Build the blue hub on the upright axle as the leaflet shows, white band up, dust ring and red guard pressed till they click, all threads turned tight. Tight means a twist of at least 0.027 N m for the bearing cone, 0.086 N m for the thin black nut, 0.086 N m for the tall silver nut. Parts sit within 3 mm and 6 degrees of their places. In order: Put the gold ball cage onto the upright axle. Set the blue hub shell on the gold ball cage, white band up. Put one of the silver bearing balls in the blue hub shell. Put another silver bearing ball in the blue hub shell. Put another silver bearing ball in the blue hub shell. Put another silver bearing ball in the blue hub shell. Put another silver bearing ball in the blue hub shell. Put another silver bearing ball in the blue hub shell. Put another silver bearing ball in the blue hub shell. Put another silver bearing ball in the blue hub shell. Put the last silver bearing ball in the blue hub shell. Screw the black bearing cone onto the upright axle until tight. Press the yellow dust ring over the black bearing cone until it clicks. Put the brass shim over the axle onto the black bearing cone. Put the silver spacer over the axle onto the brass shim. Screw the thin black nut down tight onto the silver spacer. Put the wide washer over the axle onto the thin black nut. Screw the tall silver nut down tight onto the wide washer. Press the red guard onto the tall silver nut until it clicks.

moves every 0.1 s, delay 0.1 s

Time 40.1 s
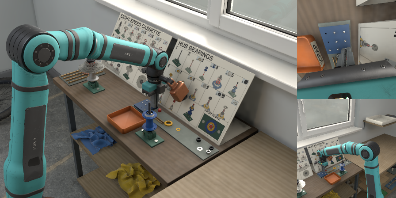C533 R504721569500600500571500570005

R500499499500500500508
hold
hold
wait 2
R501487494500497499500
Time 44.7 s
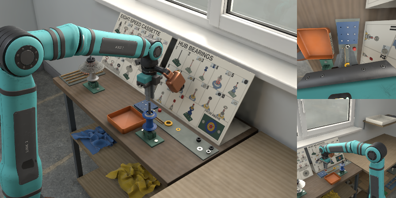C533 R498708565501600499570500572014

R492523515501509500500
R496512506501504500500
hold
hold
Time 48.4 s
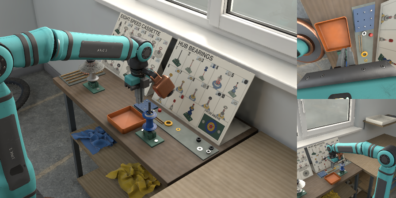C533 R488698542500600501578500562005

R498478432499540500500
R508486440499541500500
R518493451499538500500
R527502468499530500500
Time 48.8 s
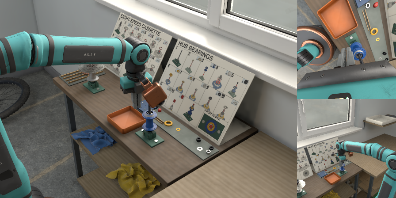C533 R486691522500600501595500532005

R531508484499522500500
R529510496499514500500
R523508502499508500500
R514505503
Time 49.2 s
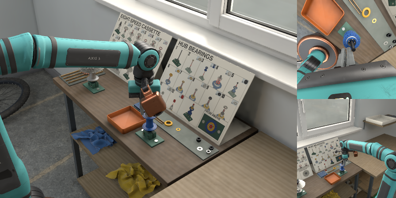C533 R494692514500600500600500505005

hold
hold
hold
hold
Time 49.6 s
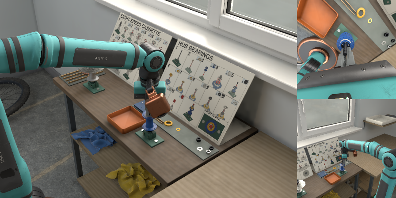C533 R498694515500600500600500501005

R499499499501500500510
R499499499501500500509
hold
hold
hold
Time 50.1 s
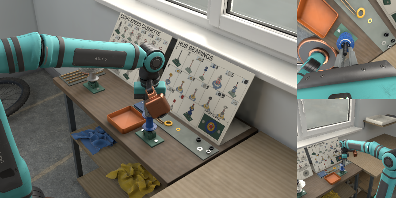C533 R498694515500600500600500501014

hold
R506492493500499500500
R513486487500497500500
R520481489500494500500
R523480498500489500500
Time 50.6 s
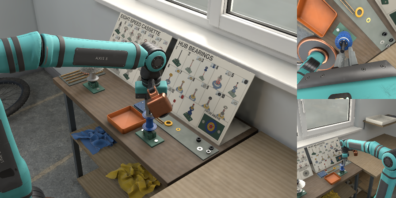C533 R500692513500600500600500503014

R519486520500482499500
R514493541499474499500
R506501558500466499500
R500508568500461500500
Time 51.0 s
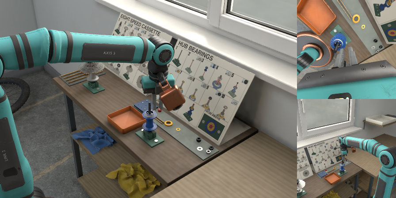C533 R506688519500600500598500521014

R496514571500460500500
R493518572500462500500
R491522571501469500500
R490525570501477500500
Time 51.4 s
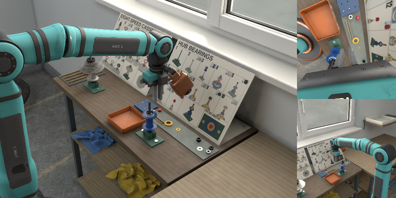C533 R506692540500600499581501558014

R489529568
R489532566
R489538562
R490542555
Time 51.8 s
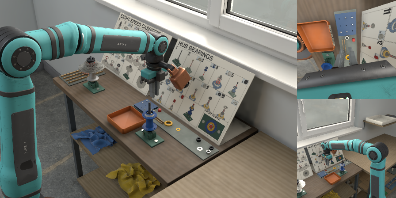C533 R503701560500600499571501570014

R491543542
R494539527501500500500
R496527514
hold
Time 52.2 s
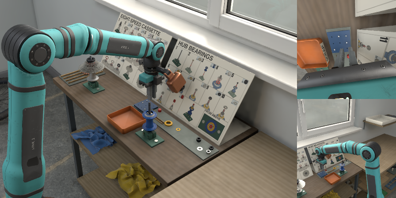C533 R501713573500600499571501570014

R499506502
hold
hold
hold
